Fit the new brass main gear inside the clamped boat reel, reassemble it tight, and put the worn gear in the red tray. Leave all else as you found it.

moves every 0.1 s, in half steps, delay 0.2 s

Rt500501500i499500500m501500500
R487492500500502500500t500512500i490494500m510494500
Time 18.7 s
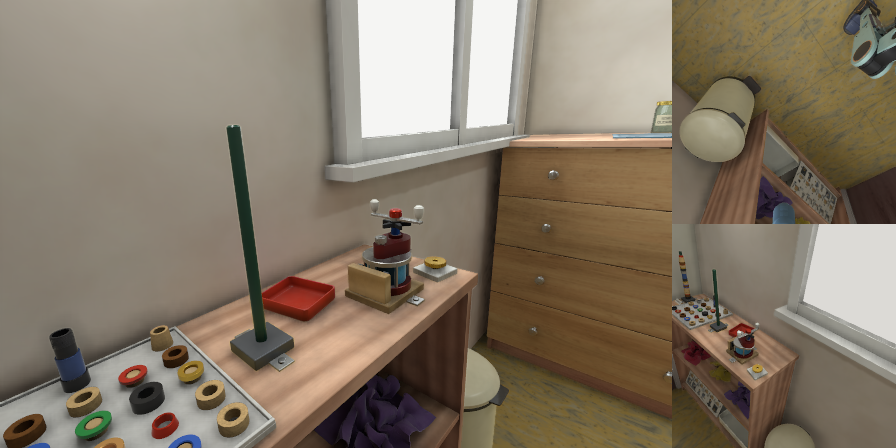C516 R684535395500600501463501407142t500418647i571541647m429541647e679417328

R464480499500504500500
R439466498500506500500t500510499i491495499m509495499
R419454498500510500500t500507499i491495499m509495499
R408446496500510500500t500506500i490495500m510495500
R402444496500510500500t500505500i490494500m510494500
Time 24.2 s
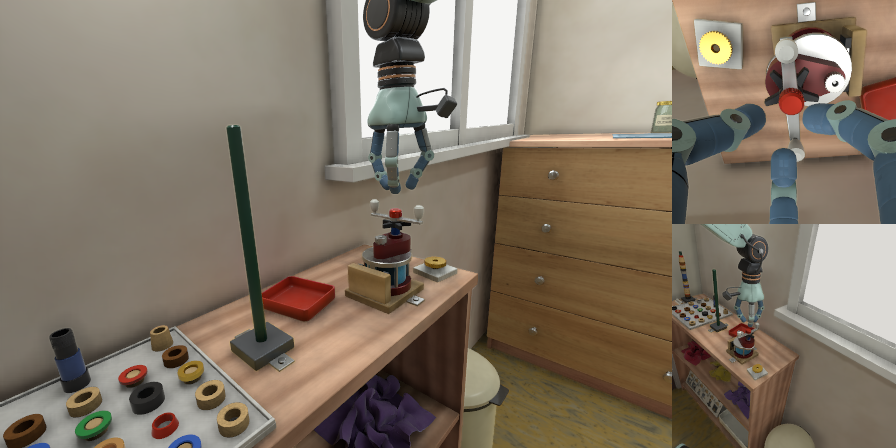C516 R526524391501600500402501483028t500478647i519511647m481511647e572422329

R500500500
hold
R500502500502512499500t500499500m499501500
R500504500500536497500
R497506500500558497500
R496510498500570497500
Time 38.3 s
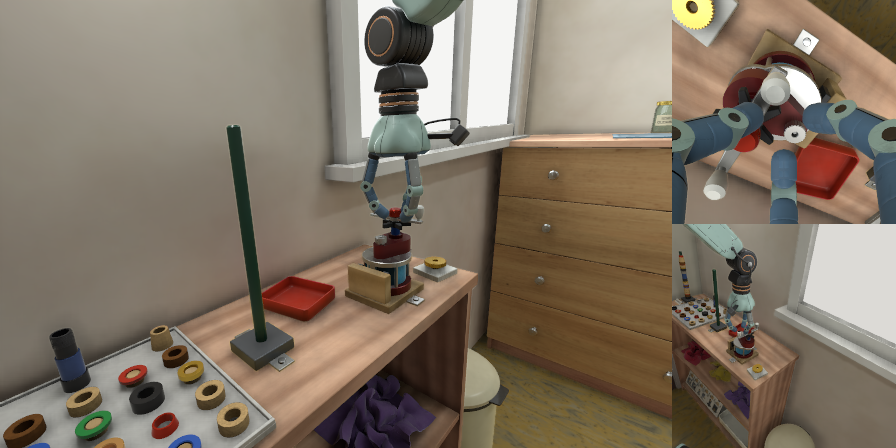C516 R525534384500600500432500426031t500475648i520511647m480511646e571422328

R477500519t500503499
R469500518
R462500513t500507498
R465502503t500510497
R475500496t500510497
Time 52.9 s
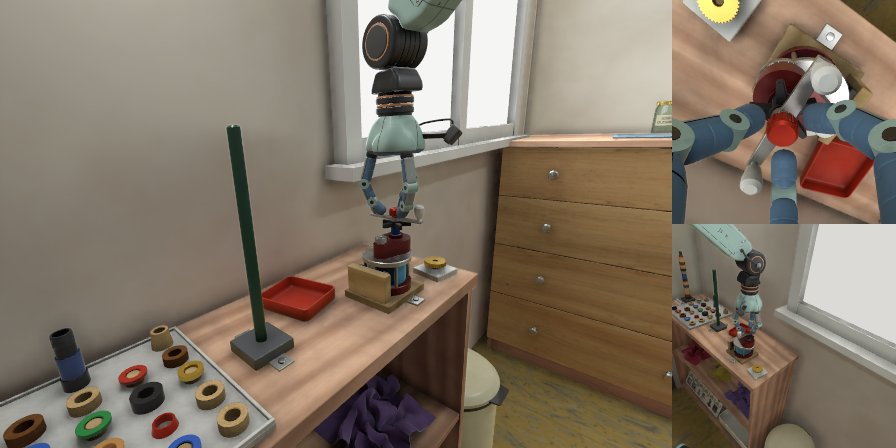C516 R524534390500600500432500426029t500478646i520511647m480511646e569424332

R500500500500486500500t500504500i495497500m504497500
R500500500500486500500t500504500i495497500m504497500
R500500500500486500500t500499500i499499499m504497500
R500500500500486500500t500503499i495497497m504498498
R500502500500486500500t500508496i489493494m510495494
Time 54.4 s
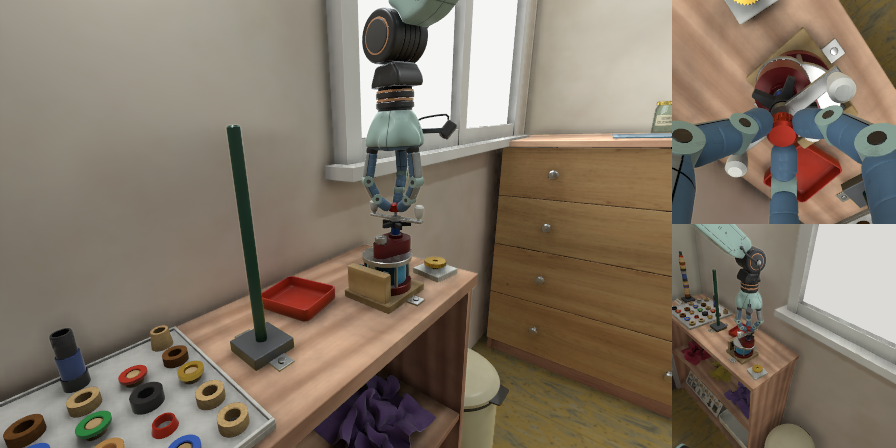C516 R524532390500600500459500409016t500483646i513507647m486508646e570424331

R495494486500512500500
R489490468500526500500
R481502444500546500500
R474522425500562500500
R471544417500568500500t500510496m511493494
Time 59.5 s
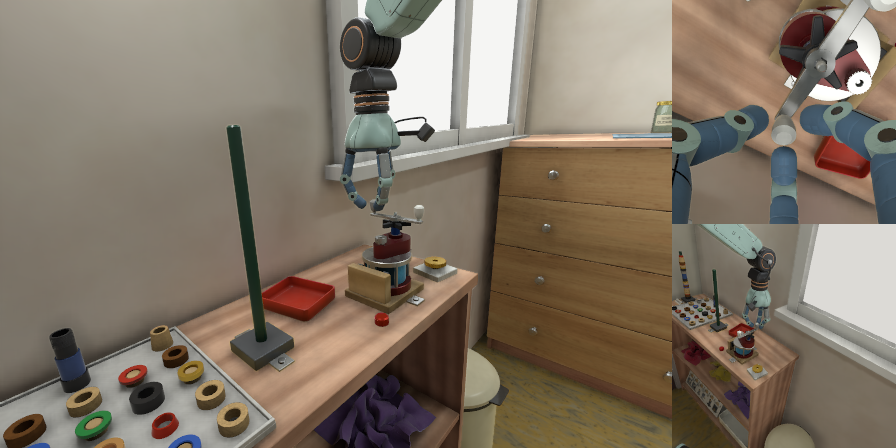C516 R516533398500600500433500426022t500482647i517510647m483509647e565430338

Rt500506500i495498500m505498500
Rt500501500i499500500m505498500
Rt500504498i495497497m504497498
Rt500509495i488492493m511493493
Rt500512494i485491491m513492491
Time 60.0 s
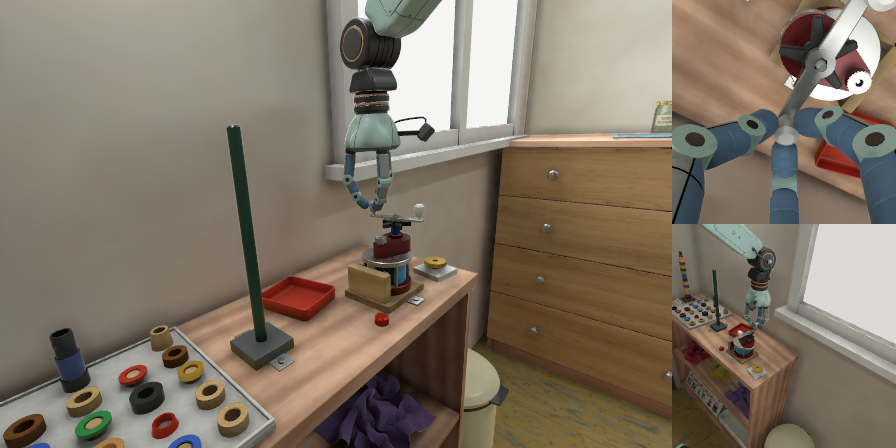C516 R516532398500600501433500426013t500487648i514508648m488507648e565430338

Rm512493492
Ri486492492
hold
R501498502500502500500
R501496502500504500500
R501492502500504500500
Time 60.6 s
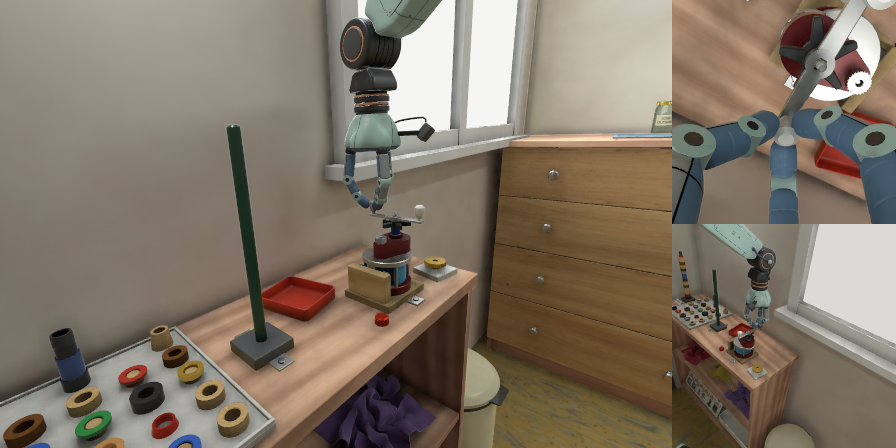C516 R516533398500600500433500426011t500488647i513507647m489506646e565430338

R500490500
R500488500
R500488500
R500486500
R500480500m512494494
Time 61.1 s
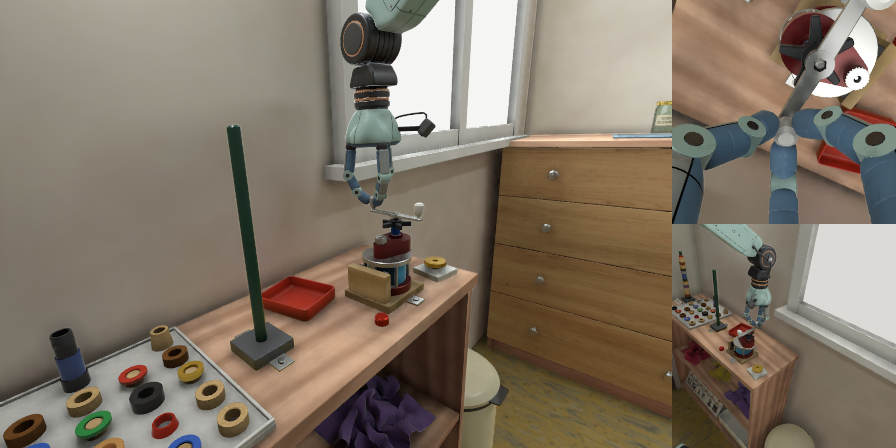C516 R516530398500600501431500428011t500488647i513507647m489506646e565429337

R500482500
R502490499
hold
R500500500
hold
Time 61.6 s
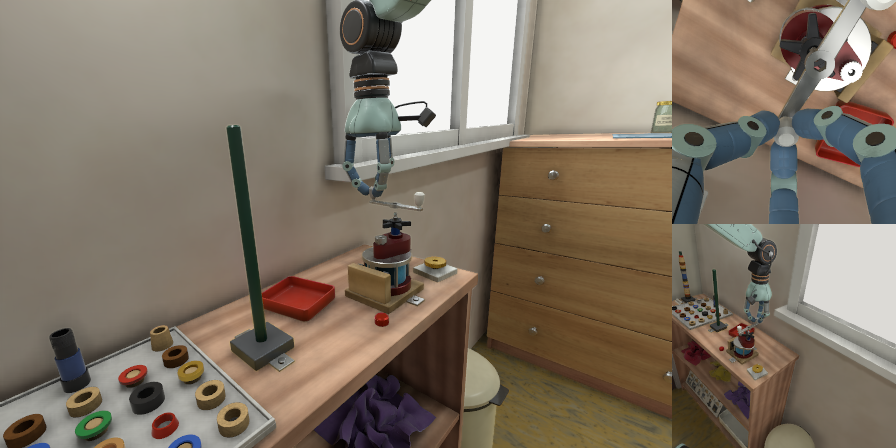C516 R516526398500600501431500428011t500488647i512507647m489506646e566428336

R496502491500508500500
R491508474500520500500
R484514455500532500500
R475522439500544500500
R472528429499552498500i486490492m513494493
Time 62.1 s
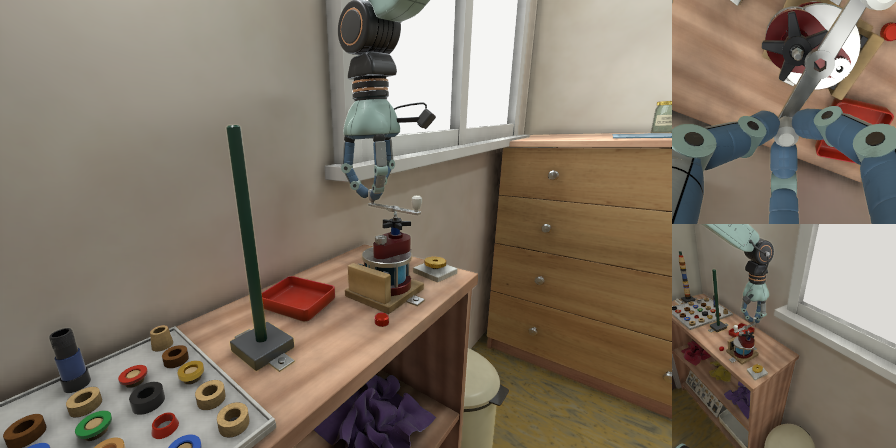C516 R515528395500600501424500435011t500488647i512507647m489506646e566428335

R472530429499552498500t500512493i484489490m515493491
R472534429500552500500t500514493i482488489m516492490
R473536430500550500500t500514492i481488488m517491490
R474540432500550500500m516491490
R476544433500548500500
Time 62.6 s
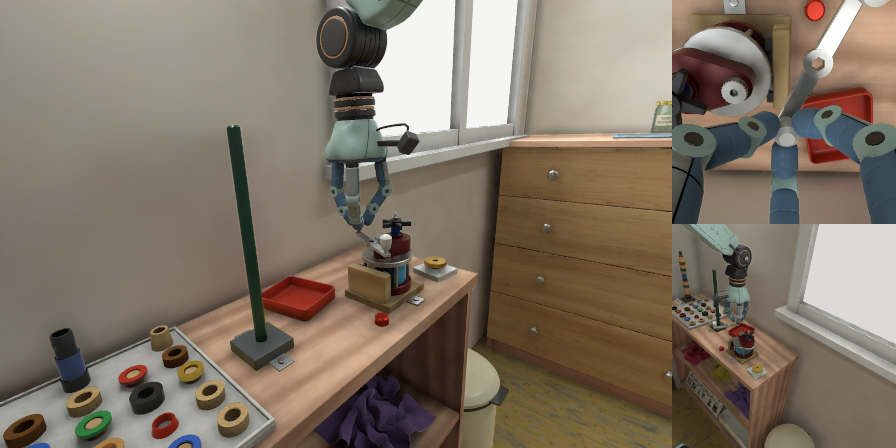C516 R507536376500600501403500476010t500488646i513507647m489507646e563426328

R477550439500544500500
R478556444500542500500
R481562452498536501500
R484568462498528501500
R491564474500520500500
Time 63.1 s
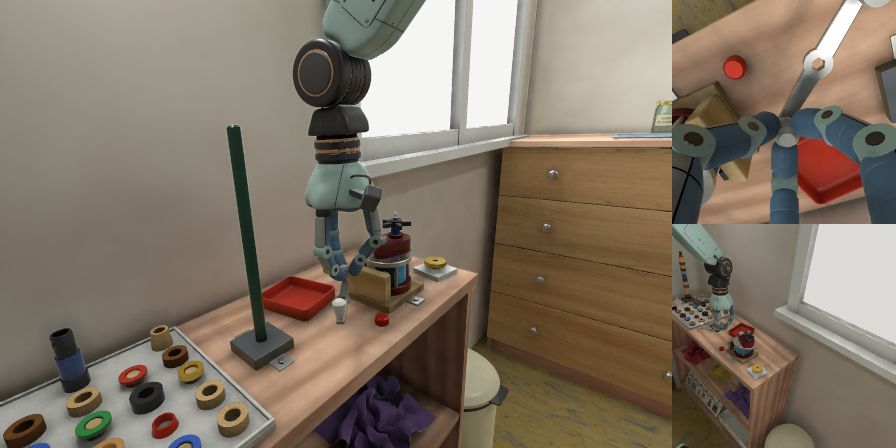C516 R501549359501600501402501518010t500489646i513507647m489507646e557429324

R496550488
R499534496t501511494i484490490m514493492
R500524500498500501500t501509496i486491492m511494494
R500516500
hold
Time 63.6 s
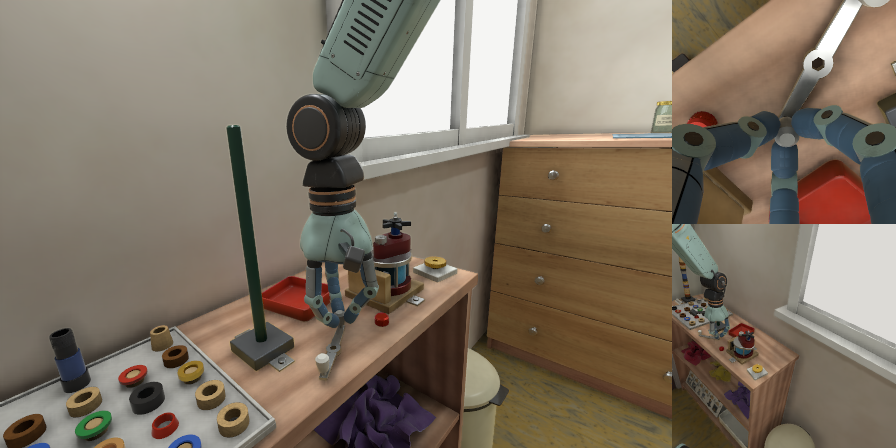C516 R499563354501600500404501529010t500488646i513507647m489507646e549435325

Rt501510495i486492492
hold
hold
Rt500505497i493496496m506497497
Rt500499500i500499500m501500500
Rt500498500i502501500m498501500
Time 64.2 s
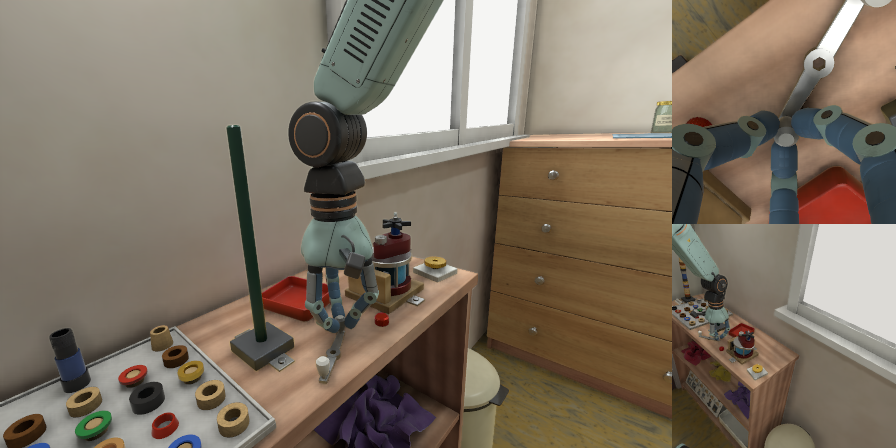C516 R499564354501600500404501529011t500488647i513507647m489507646e549436326

Rt500496500i503502500m496502500
Rt500492500i506504500m493504500
Ri505503500
Rt500496500i502502500m497502500
hold
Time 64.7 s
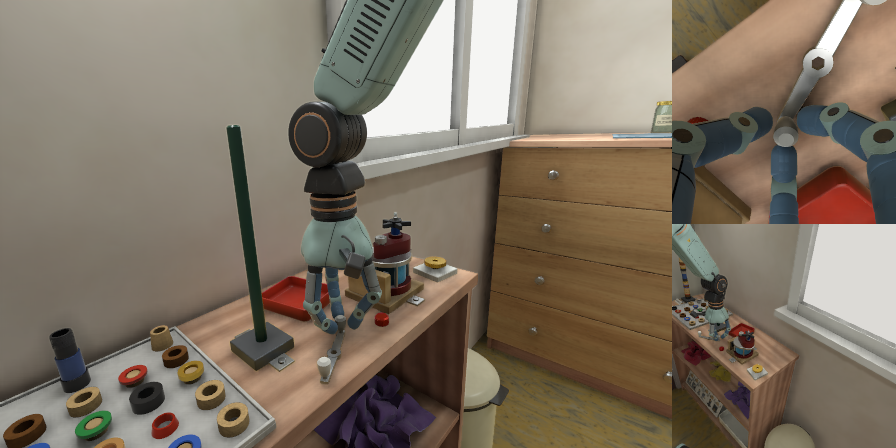C516 R499564354501600500404501529023t500481647i517510647m484509646e549436326

R500488500
R501466502
R507442512500504500500t500492500i506503500m493504500
R517422530500510500500
R529418546500516500500
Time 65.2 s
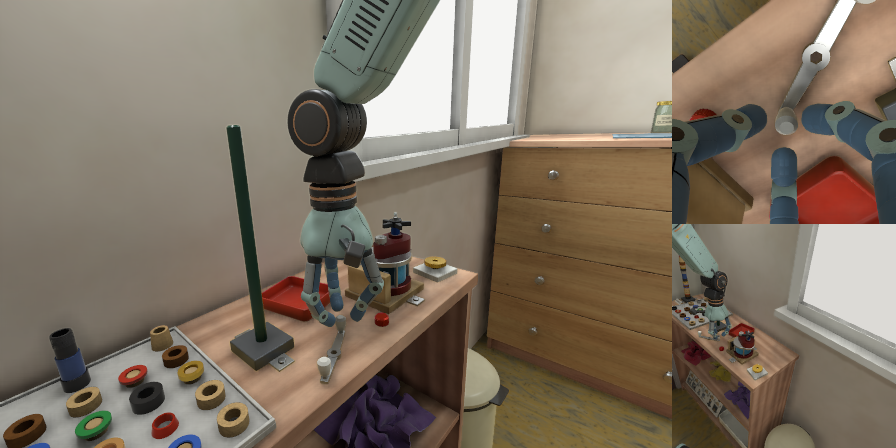C516 R499560355501600500404501530027t500479647i519511647m482511646e550435325

R537424560500520500500
R544434569502524499500
R549444576502526499500
R550452580500526500500
R550460585500528500500
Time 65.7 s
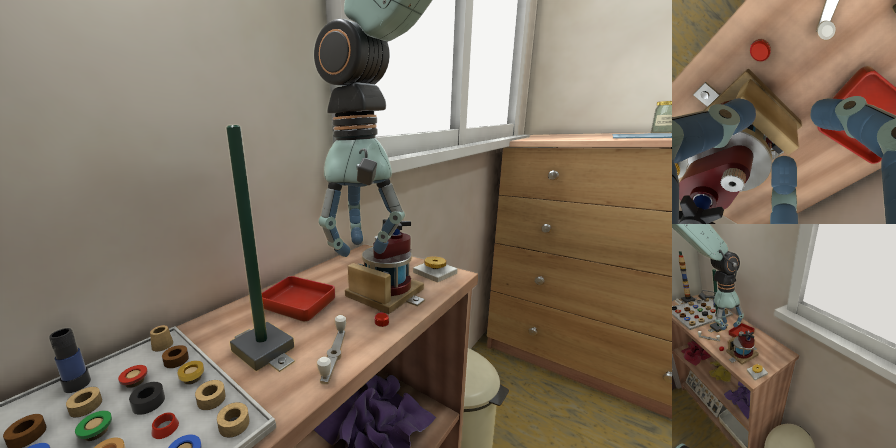C516 R509540369500600500411500546042t500471647i524514647m475515647e562425325

R548472579500526497500
R543484568500524497500
R533500551500518500500
R519518528
R506530511502502499500
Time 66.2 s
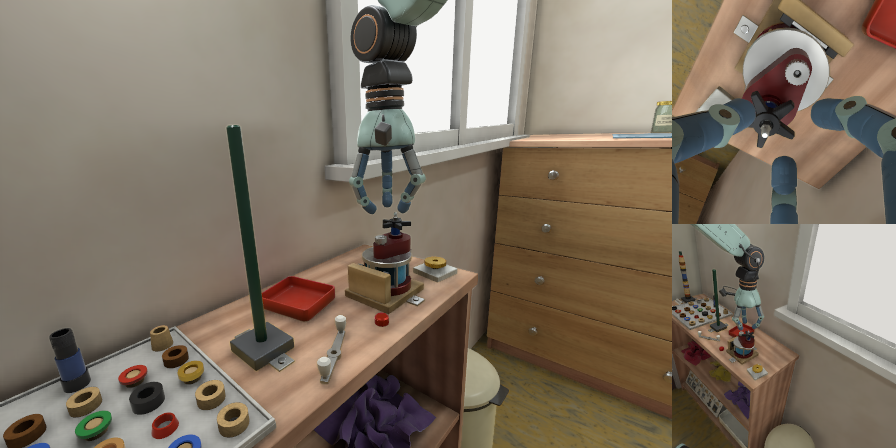C516 R522532390501600499425501566042t500471647i524514647m475515647e568424331

R501536502
R500530500
R500514500
hold
hold
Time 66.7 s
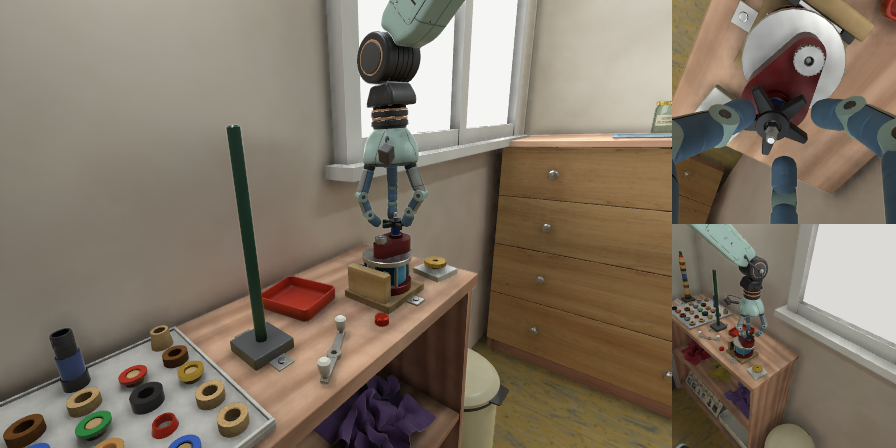C516 R523539392501600500426501567042t500471647i524514647m475515647e567427335

R499502498500504500500
R499502498500506500500t500506500i495497500m504497500
hold
Rt500501500i495497500m504498500
Ri494497499m504498500
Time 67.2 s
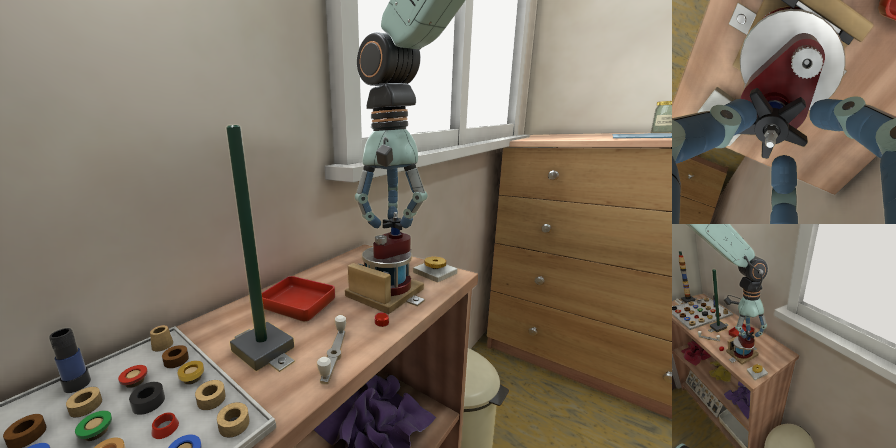C516 R523539392501600500428501569038t500473647i523513647m477513647e566427335

Ri495497499m504498500
R500500500i495497500m504498500
Ri496498500m504497500
Ri496498500m504497500
Ri495497500m504497500
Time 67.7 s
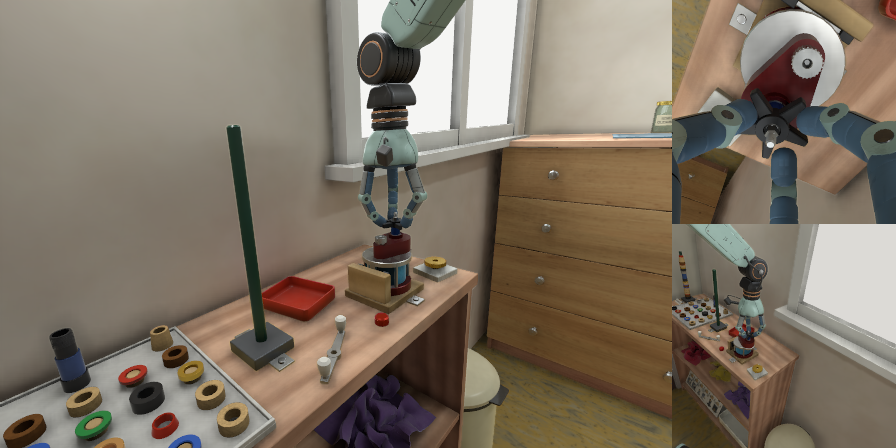C516 R523539392501600500428501569028t500472647i515509647m482510647e566427335

Rm505498500
Ri495497500m505498500
Ri495496500m505497500
Ri494496499m505497499
Rt500505498i494496496m505497497
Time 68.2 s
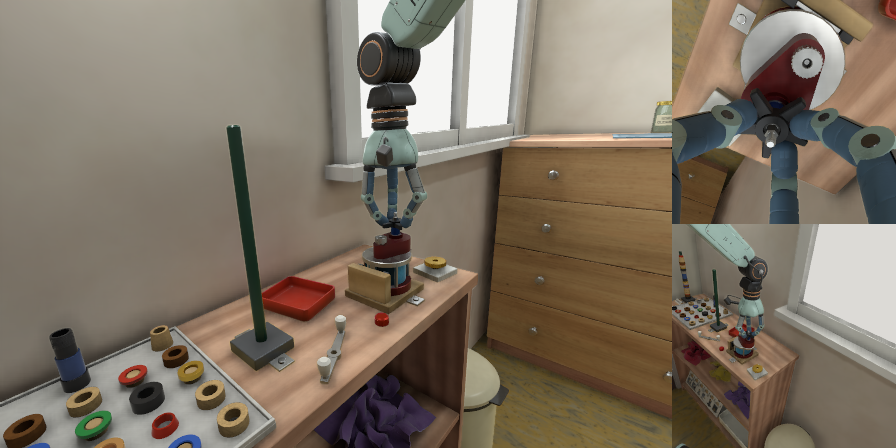C516 R523539392501600500428501569021t500472647i511507648m488507647e567427335

Rt500512495i486491490m513493491
Rt500518493i479487484m520489486
R500500500500498500500t500518492i478487483m521488485
R499498498500484500500t500517493i478487484
R499498498500470500500m520489486
R500498497500462500500
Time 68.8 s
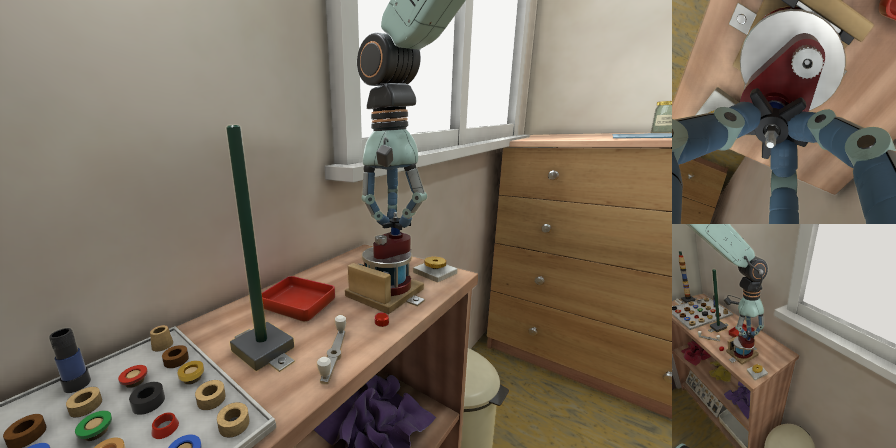C516 R523539392501600500427501569016t500475646i509506647m490506646e566427335

R500500497500460500500i481486485m522491486
R499500498500460500500i484485486m525492485
R500500500500460500500i488485488m527493485
R501502502501458502500i493485492m528495485
R501502502501456502500t500511496i499488496m524499489
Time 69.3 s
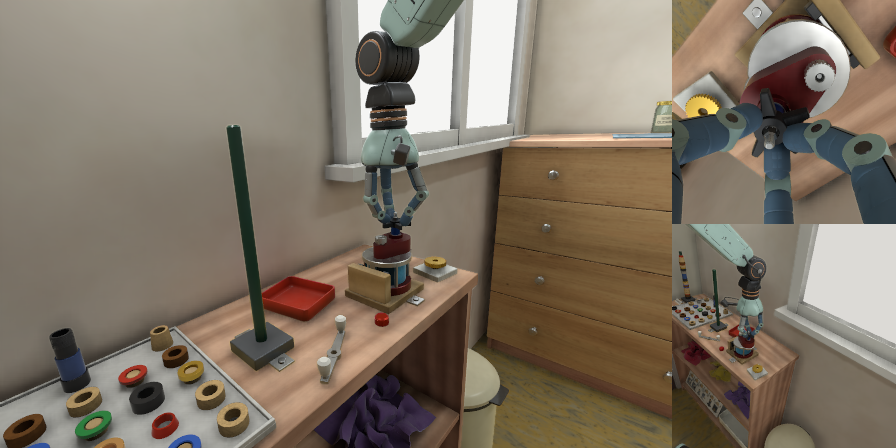C516 R522539391501600500410501543016t500476646i501507644m484503647e566427335

R501502502500456500500t499507498i504490499m519503493
R501504502500458500500t499504499i505492500m514502495
R500504500500458500500
R500506497500458500500m510500496
R502506496500460500500m508500497
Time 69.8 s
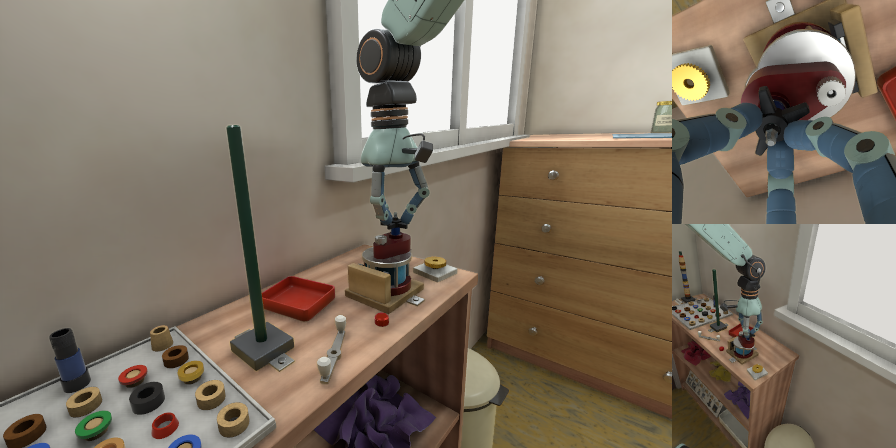C516 R522538390500600501400500508014t500475646i505506645m489505646e567427334

R502506496500464500500t500503499i498495499m506500498
R502506499499478498500t500501500i499498500m502500500
R502506499499490498500t500499500i501500500m499500500
Rt500497500i503501500m497502500
Rt500495500i505502500m496503500
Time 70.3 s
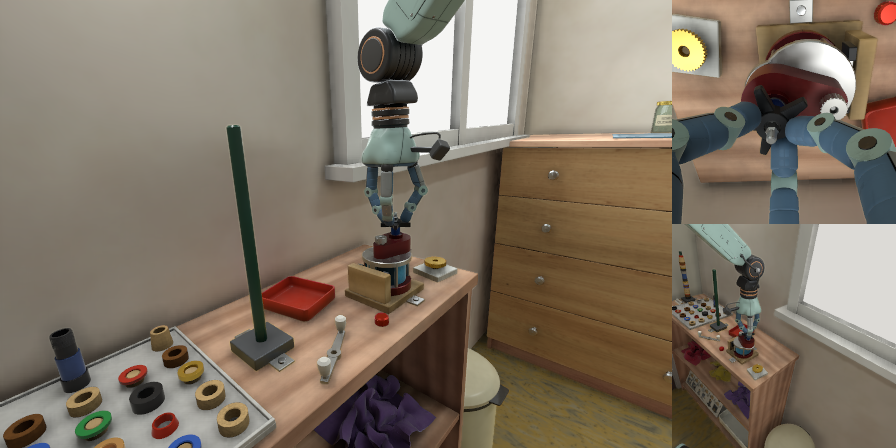C516 R523538390500600501403500477015t500475646i506506645m490506646e567426334

Rt500484500i524511501m480512500
Rt500484500i527512500m477514500
Rt500493500i527512499m484510500
Rt500504500i509504500m495503501
Rt500507500i499499501m501499501
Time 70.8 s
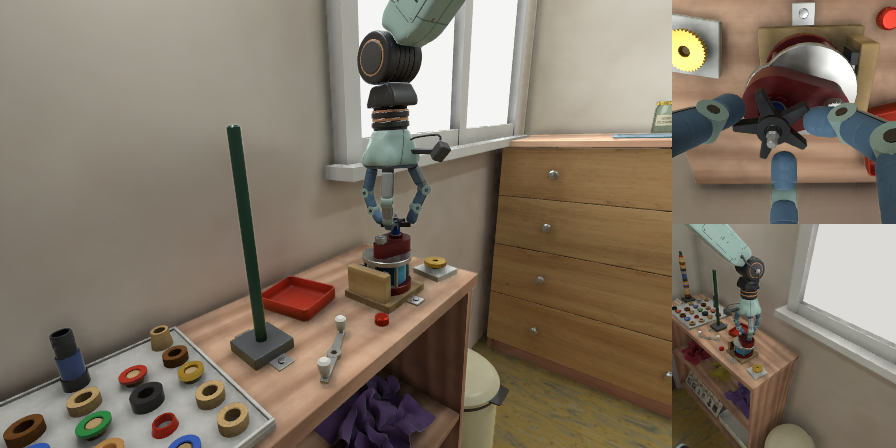C516 R523539390501600501403501475048t500461647i523515646m475515646e567426334

Rt500505500i495497501
Ri496498501
Rt500501500
hold
hold
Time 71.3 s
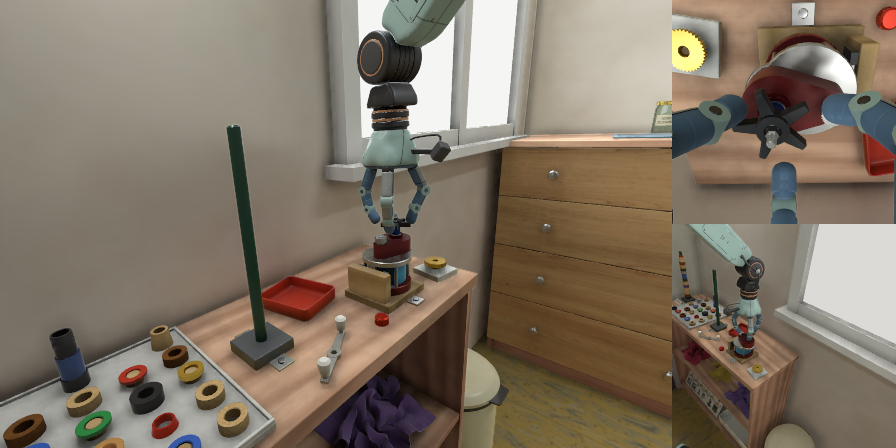C516 R523539390501600501403501475054t500465647i530517646m470517647e567426334

hold
R493502500t500488500i510506500m490506500
R486502501t500486500i512507500m488507500
R484502502
R484502502
R486502501
R484502505
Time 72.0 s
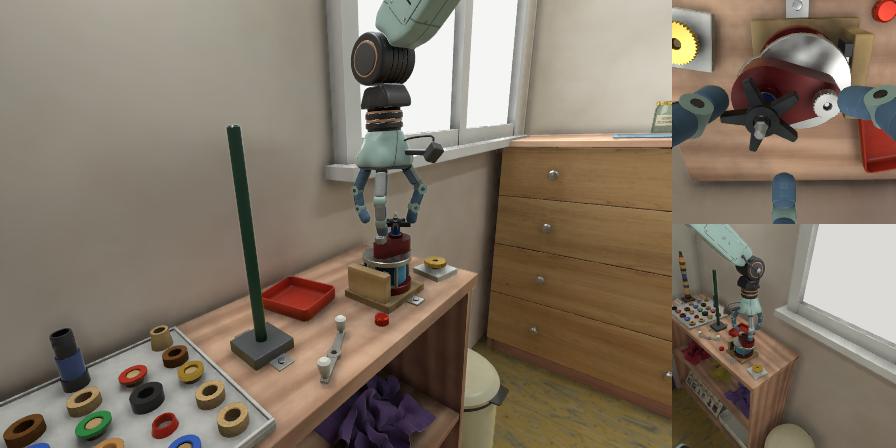C516 R520539390501600501403501475078t500453647i540523647m460523647e566427334

R474500515
R461500521500498500500t500503500
R452502509501496502500
R452500486501496502500t500505500
R469500461500496500500
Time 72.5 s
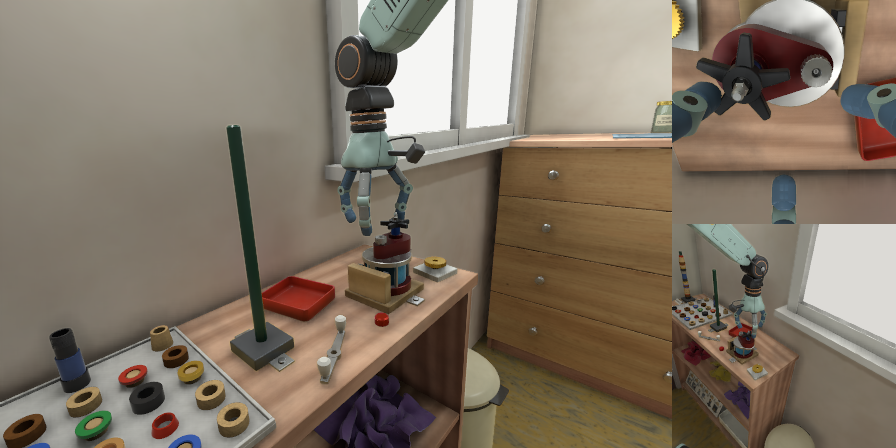C516 R513540393501600500403501475082t500449647i542524647m459524647e562431337

R489500448t500506500
R515498449498498501500t500506500
R536498458498498501500
R550500483500498500500
R552500509500498500500t500498500
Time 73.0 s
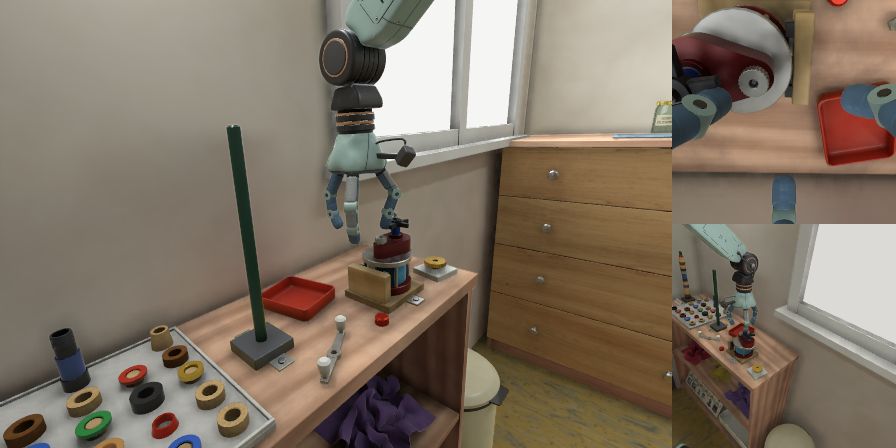C516 R509540383500600501404500471077t500456647i542524647m459524647e561430333

R537500533500496500500t500495500
R518500544t500492500
R503500535t500492500
Rt500494500
R498500504500498500500
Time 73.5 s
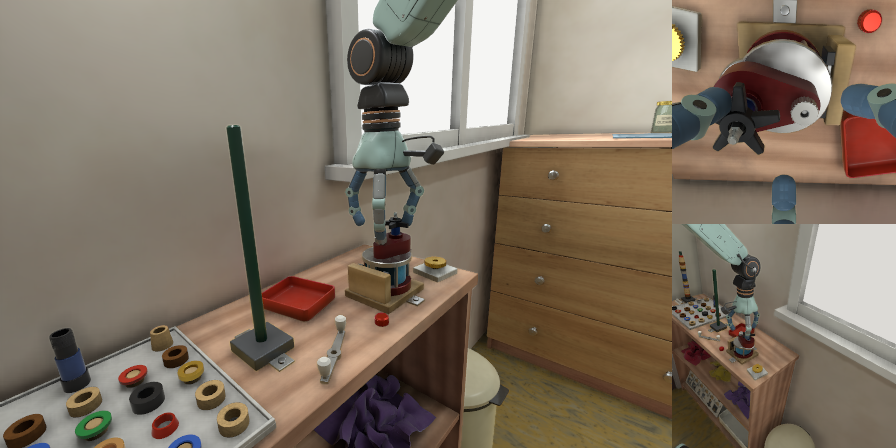C516 R519539387500600501405500470079t500454646i542524647m459524647e565427333

hold
hold
R483500520
R467500532t500501501
R453500520
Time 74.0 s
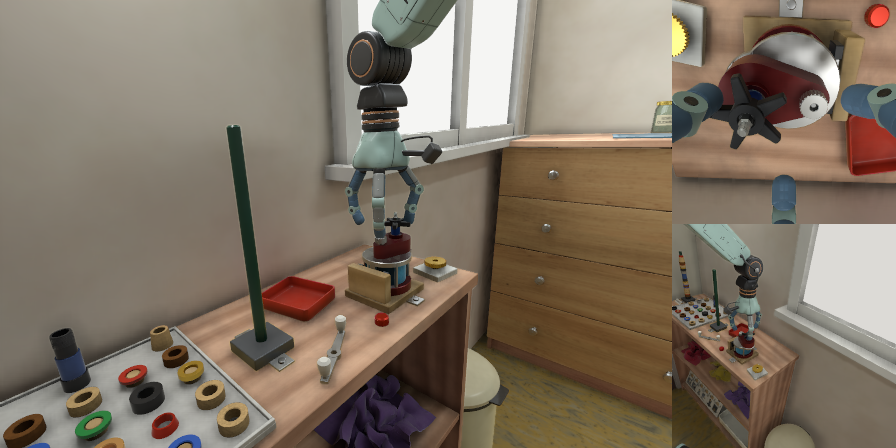C516 R518539389500600500405500469082t500449646i542524647m459524647e565428334

R450500493t500504500
R462500466t500505500
R483500450t500507500
R511500447
R535500457t500506499
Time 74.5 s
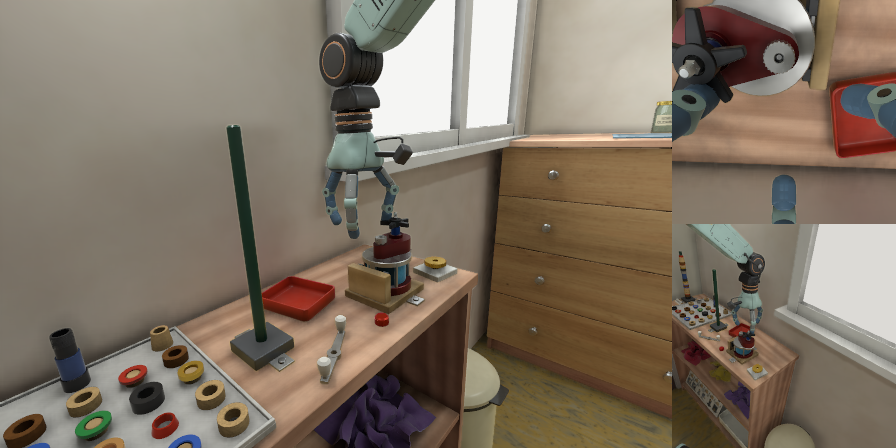C516 R508539388500600501405500469083t500448647i542524647m459524647e560432336

R551500482
R553500508t500499500
R539500533t500495501
R520500550t500492501
R489500556t500491501
